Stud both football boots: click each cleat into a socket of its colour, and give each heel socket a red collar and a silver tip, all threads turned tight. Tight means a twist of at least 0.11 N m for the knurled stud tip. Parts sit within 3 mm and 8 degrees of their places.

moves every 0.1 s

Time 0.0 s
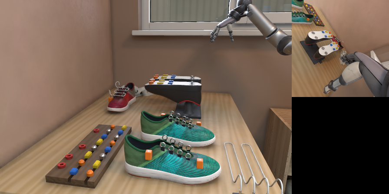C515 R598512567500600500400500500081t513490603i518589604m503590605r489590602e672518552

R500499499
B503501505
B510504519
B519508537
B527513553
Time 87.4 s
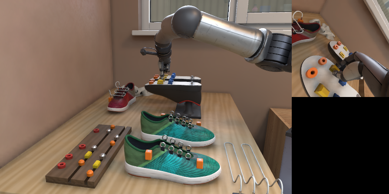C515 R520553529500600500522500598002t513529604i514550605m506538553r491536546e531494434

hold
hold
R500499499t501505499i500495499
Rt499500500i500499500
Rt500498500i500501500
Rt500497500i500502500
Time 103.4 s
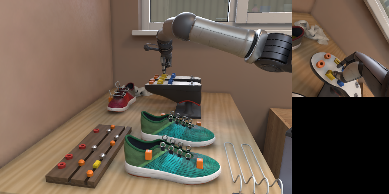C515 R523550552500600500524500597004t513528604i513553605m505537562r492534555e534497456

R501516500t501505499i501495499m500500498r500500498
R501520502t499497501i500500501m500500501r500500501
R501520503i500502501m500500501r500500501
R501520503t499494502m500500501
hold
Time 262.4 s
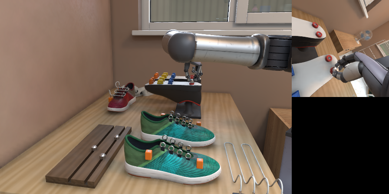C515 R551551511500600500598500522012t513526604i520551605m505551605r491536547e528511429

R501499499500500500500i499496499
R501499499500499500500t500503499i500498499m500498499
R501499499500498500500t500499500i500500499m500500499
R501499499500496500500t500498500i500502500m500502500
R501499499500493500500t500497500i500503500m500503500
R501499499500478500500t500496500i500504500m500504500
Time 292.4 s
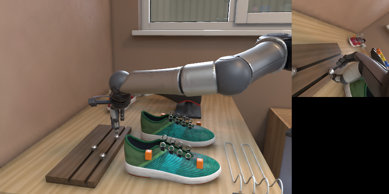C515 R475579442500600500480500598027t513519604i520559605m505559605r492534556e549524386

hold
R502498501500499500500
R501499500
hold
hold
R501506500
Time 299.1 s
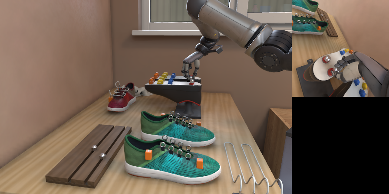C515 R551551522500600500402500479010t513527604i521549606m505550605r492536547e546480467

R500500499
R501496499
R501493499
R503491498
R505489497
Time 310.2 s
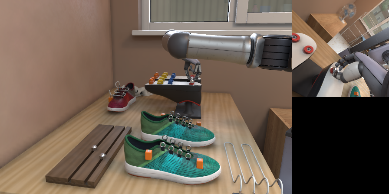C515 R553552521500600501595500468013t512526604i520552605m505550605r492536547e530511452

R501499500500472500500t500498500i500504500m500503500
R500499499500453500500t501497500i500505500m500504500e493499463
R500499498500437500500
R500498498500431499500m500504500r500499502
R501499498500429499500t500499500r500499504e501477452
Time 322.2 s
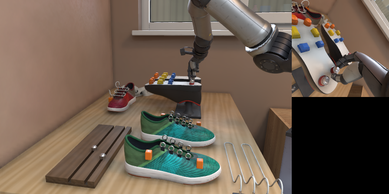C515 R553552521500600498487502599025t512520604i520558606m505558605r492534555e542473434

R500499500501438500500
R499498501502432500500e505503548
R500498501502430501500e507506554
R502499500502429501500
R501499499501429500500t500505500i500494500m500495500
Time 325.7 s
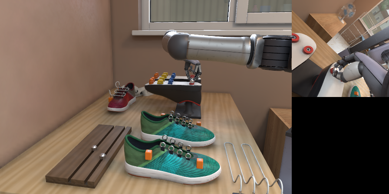C515 R553552521501600500594499467011t512526605i521549606m505550605r492536547e530512452

R500499499500500501500
Rt503508498m500497499
Rt501504499i499497499m500499499
R501499499500498500500t499499500i500500501m501501500
R500499500500496500500t500498500i500502500m500502500
R501499499500492500500t500497500i500502500m500503500
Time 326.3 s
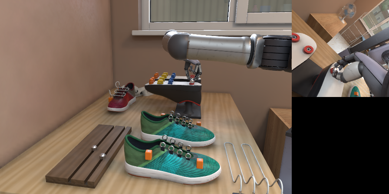C515 R553552521500600500595500468014t512525605i521551607m505551605r492536547e530512452

R500499499500476500500t500496500i500504499m500504500
R500499499500456500500t500495500i499509499m500506500r500499503e493500465
R500499499500440500500t500498500i499507499r500499504
R501499498500432500500i499504500r500499505e496492448
R501499498500430500500r500499505
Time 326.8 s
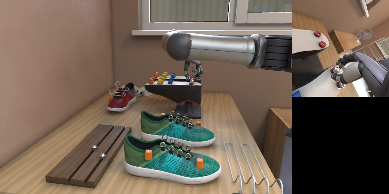C515 R552552521499600500596501526026t512520605i520559605m505558605r492535551e528511438

R501498499501430499500i500499500
R501498500501433499500e510452471
R501498500501437499500r500500501
R502498500501442499500e524429502
R502498500501447499500
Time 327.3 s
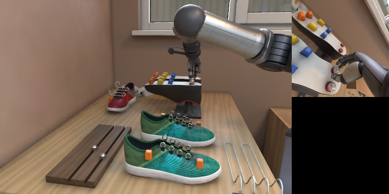C515 R552552521499600499536502593025t512521605i520558605m505558605r492534555e533490427

R504499500502452499500e532439522
R504500499501452499500e517469524
R503500499501445499500e503496529
R500499500501436500500
R499498501502431500500
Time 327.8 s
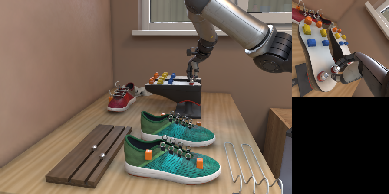C515 R553552521500600498463502593025t512521605i520558605m505558605r492534555e540477438

R500498501502429501500
R501498500502429500500
R501499499501428500500t500506500i500495500m500495500e513510556
R500499499500428500500
R500500498499436500500i500495500m500495500
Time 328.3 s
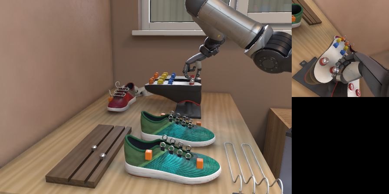C515 R553552521501600501402501518018t512524605i520555605m505555605r492534555e544479460

R500500498499457501500t500505500i500495500m500495500
R501499498500480501500t501500500i500495500m500495500
R500499498500496501500t500499500i500498500m500495500
R500499498500510500500t500505499i499497499m500499499
R500499499500530500500t500511497i499496498m500498498r500500499
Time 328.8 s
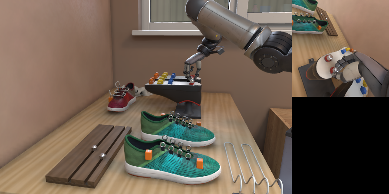C515 R553552521500600500401500484013t512525605i520551606m505550606r492534555e546481467

R501499499500550500500t501513496i499496498m500497498r500500497e490491469
R501499499501564500500t501510497i499496499
R500499499500570500500r500500498
R500499499500571500500t502510497i499494498m500496498r500500498
R500499499500570500500t502512497m500495498r500500498
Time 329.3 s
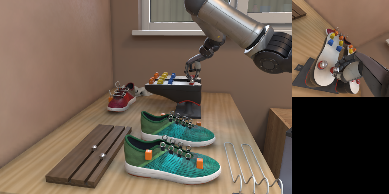C515 R553552521500600499421500562011t512527604i520551605m505551605r492534552e542477450

R500499499500568500500t503513496r500500498
R501499498500565500500r500500498e493503453
R501499498501559500500r500500498e497502464
R500498499501553500500r500501498
R499498500501549500500
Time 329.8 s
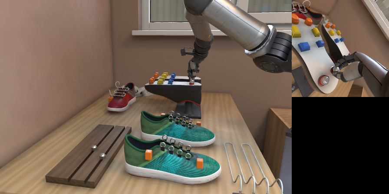C515 R553552521500600499499501600011t512528604i521551605m506551605r492534548e539478432

R499498500501551500500
R500499500501555499500
R500499500501561499500t503511497i498494498m499494497r499501499e477574504
R501499500500566499500
R501499500500570500500
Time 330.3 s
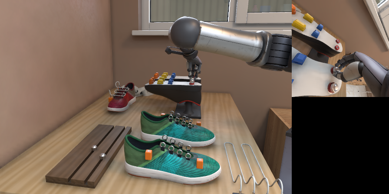C515 R553552521500600500569500572011t511528604i520551605m505551605r491536547e529504428

R501499500500572500500
R501498500500572500500e502518556
R501498499500572500500
R501498499499560500500
R502498499499539500500
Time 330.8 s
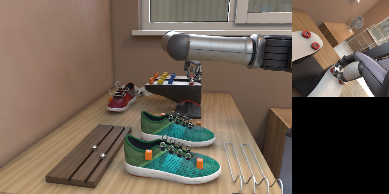C515 R553552521500600501598500482011t512528604i520551605m505551605r491536547e529512448

hold
hold
hold
hold
R501498499500499500500t503509498i499495499m500497499
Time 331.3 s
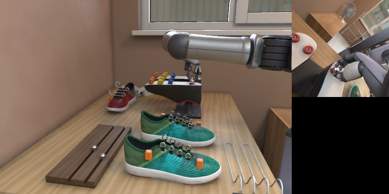C515 R553552521500600500594500467011t512527605i520551605m505550605r491536547e530512452

R501498499500498500500t501503500i500498500m500499500
R501499499500495500500t500499500i500501500m500501500
R501499499500490500500t500498500i500502500m500502500
R501499499500473500500t500497500i500504500m500503500
R500499499500453500500t500497500i500505500m500505500e493500463
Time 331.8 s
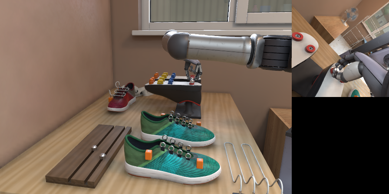C515 R553552521500600500598500478016t512524605i520553606m505553605r491536547e529512450

R500499498500438500500t501496499i500505500m500505500r500499504
R500499498500432500500
R501499498500430500500r501499504e501478453
R501499499501431499500r501499504
R501498500501434499500m501501500r500499504
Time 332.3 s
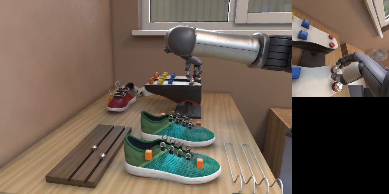C515 R552552521499600499576502565025t512520604i520558606m505558605r492534552e529505430

R501498500502438499500e519436489
R502498500501443499500r500500502
R503498500501449499500e535424518
R503499500501453499500e538433526
R503500499501452499500e523464527
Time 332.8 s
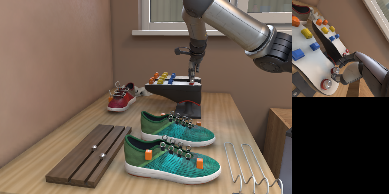C515 R552552521499600499507501600025t512520604i520558606m506558605r492534555e540477431

R502500499501447499500e509489530
R501499500501440499500
R499498501502434500500
R500498501502431501500e508505554
R501499500501430501500
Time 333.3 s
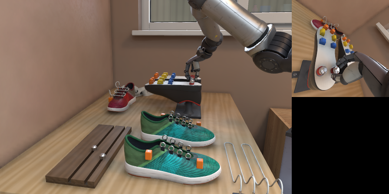C515 R553552521500600499431501572025t512520604i520558606m506558605r492534555e543473447

R501499499501429500500t500504500i500494499m500495500
R500500499500429500500i500494499e512515550
R501499498500436500500i500495500m500495500
R501500498500457501500t500503500i500496500m500495500
R501499498500480501500t500503500i500496500m500495500
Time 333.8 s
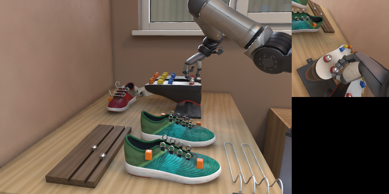C515 R553552522500600500401500488016t513524604i520552605m506552605r492534555e547479466

R501499498500497500500t500503500i499500500m500495500
R501499498500510500500t500499500i499499500m500499500
R500499499500530500500t500504499i499497499m499498499r500500499
R500499499500550500500t501508497i499494498m499496497r500500497e490490470
R500499498500564500500t501508498
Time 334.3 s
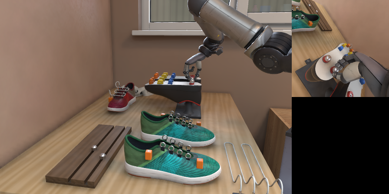C515 R553552521500600500400500509012t512526604i520551605m505550605r492534554e546477463

R501499498500569500500m500497499r500500498
R501499498500570500500r500500498
R501499498500569500500t502509498m500497499r500500498
R501499498501566500500t503510497i499494498m500496498r500500498
R501499498500563500500r500500498e495500456
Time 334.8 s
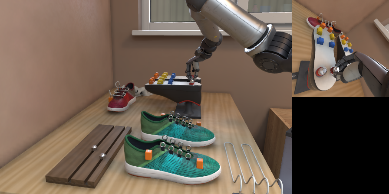C515 R553552521500600499452501588011t511527604i520551605m505550605r492534551e541475441

R500499498501557500500r500500498
R499498499501551500500m500495498r500501498
R499498499501546500500t502508498r500501498
R499498500501547500500
R499499500500553500500
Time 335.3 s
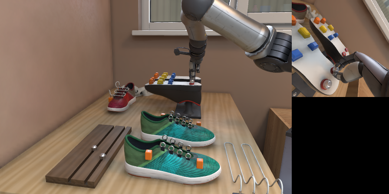C515 R553552521499600499523501597011t511527604i520551605m505550605r492535548e536484429

R500499499500560499500r500501499
R500499499500565499500e482566517
R500499499500569499500t505509497
R500499499500571499500
R500499499500572500500
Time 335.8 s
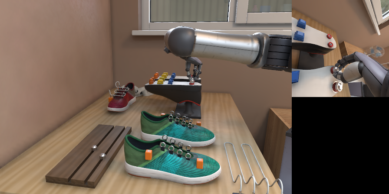C515 R553552521499600500590501543011t511527604i520551605m505550605r492536547e528509434

R500498500500572500500e506512559
R501498500500563500500
R501498500499543499500
hold
hold
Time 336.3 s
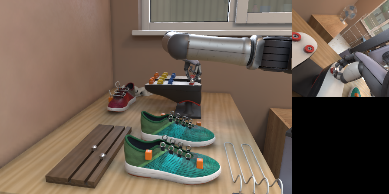C515 R553552521501600501595500468011t512527604i520551605m505550605r492536547e530512452

hold
hold
R501498500500499501500t503508498m500497499
R501498500500498501500t501503499i500498499m500499499
R501498500500495501500t500499500i500501500m500501500
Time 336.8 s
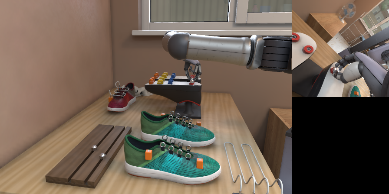C515 R553552521500600500595500467012t512526604i520551605m505550605r492536547e530512452

R501499500500490500500t500498500i500502500m500502500
R501499499500475500500t500497500i500503500m500503500
R500499499500459500500t500496500i500504500m500504500
R500499498500447500500t500497500e493499456
R500499498500441500500t501499500i500503500m500504500r500499503
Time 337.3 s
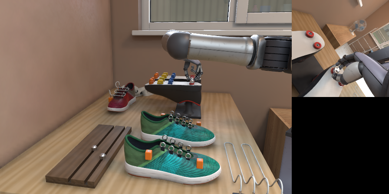C515 R553552521499600500600501506021t511522604i520556605m505555605r492536547e528511443

R501499499500440499500t501499500i500502500r500498505
R501499499500439499500t501503501i500496500m500496500r500498508
R501498499501440499500i500496500m500496500
R501498499501443499500t500504500i500496500m500496500e512452479
R502498499501460499500t500505500i500496500m500495500
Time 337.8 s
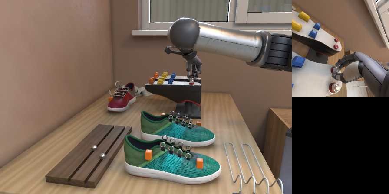C515 R552552521499600499568501574017t512524605i520553605m505554605r492534555e530500428

Ri500495500m500501500
R501499500501495499500t500504500i499500500m500501500
R500499500500506500500t500503499i499499499m500498499
R500500500500523500500t501508497i499497498m500495498r500500498
R501500500500541500500t501504498i500497499m500497499e489542513
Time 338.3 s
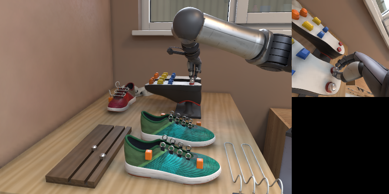C515 R553552521500600500553500585013t512527604i520552605m505552605r492534555e531497427

R501499500500554500500t501505498m500497499r500500497
R501499499500560500500t502506498i499497499
R501499499500561500500t502508498i499496499m500496499r500500498
R501499499500562500500t502508498r500500498e501519547
R501499499500562500500t502509498i499495499m500495499r500500498
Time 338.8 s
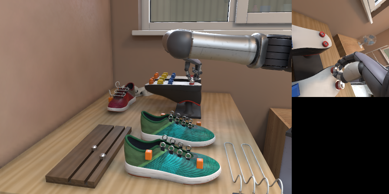C515 R553552521500600500598501521012t512527604i520551605m505551605r492534551e528510439

R501499499500559500500t502510497m500495498r500500498
R501499499500542500500r500500498
R501499499500523500500t504510497r500501498
hold
Rt505506498i499498499m499496498r500501499
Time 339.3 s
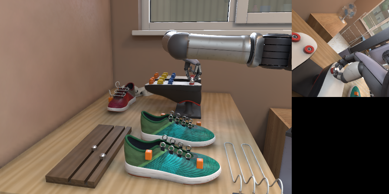C515 R553552521500600500594500467011t510527604i520551605m506551605r492535548e530512452

R501499499500501500500t505508498i499497499r500501499
Rt505509498i499496499m499495498
Rt504510497r500501499
hold
hold
Rt504510497
R502499499
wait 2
R502499499500499500500t503508498m500497499
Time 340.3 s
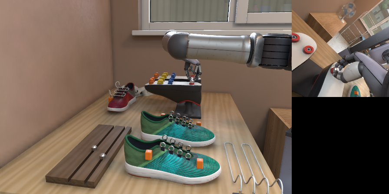C515 R553552521500600500594500467011t512527604i520551605m505551605r492536547e530512453

R502499499500498500500t501503500i500499500m500499500
R502499499500495500500t500499500i500501500m500501500
R501499499500490500500t500498500i500503500m500502500
R501499499500474500500t500498500i500504500m500504500
R500500499500456500500t501497500i500505500m500505500
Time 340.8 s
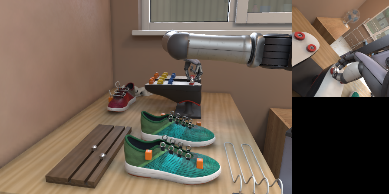C515 R553552521500600500599500483018t511523604i520554605m505554605r492536547e529512450

R500499498500442500500
R500499498500437500500t501505500i500495500m501496500r500498509e496490451
R501499499501435500500t501506500i500495500m501496500
R501499500501438499500i500495500m500496500e503476462
R502498499501456499500t501500500i500498500m500496500
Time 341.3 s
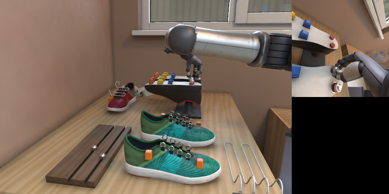C515 R553552521499600500576501565014t513526605i520552606m505552605r492534555e528506431

R502498499501476499500t500502499m499500500
Rt500511496i499495498m500497498r500500499
R500499500500499500500t501520493i498490496m500493496r500500497
R500499500500502500500t502525490i498488495m500491495
R501498500500503500500t502523491m499492496r500500498
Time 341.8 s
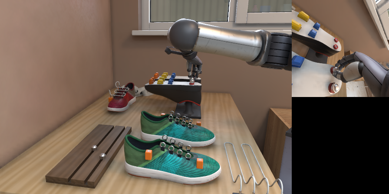C515 R553552521500600500568500574010t512527604i520551605m505550604r492534553e529503428

R501498500500503500500r500500498
R501499500500505500500r500500498
R501499500500513500500t503522491r500500498
R501499500500522500500
R501498500500529500500t504522491r500500498
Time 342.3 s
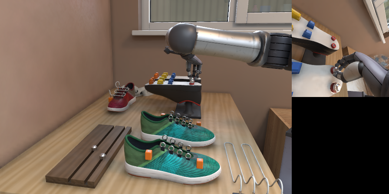C515 R553552521500600500579500562010t510528604i520550605m504550604r492534550e529505430

R501498500500532500500
R502498500500533500500
R502498499500534500500t507522491m500491496r500501498e500512526
R502498499500534500500
R502498499500534500500t509522491
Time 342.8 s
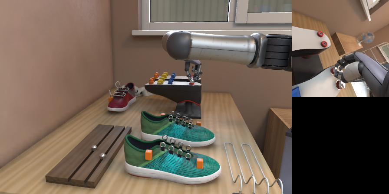C515 R553552521500600500597500524009t508528604i521550605m504550604r492535548e528510439

R502498499500534500500
R502498499500534500500t510522491r500501499
R502498499500534500500
R502498499500532500500
R502498499500523500500
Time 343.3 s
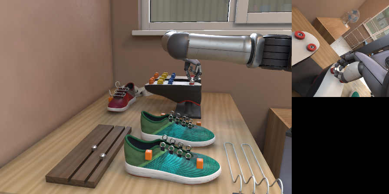C515 R553552521500600500596500474008t508529603i521549605m504549604r492536547e529511450

Rt512522491i497489496
hold
hold
Rt514522491i497488495
R502499500
R502499500500499501500t507512497i499494498m500497499
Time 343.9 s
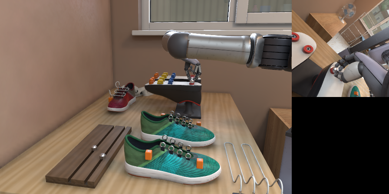C515 R553552521500600500594500467008t508529604i520550605m504548603r492536547e530511452

R502499500500496501500t499500500i501500500m500500501
R502499500500492501500t500499500i500502500m500502500
R501499500500487500500t501498500i500503500m500503500
R501499500500475500500t501497500i500504500m500504500
R501499500500458500500t503495500i500506500m500507500r500499502e494500466
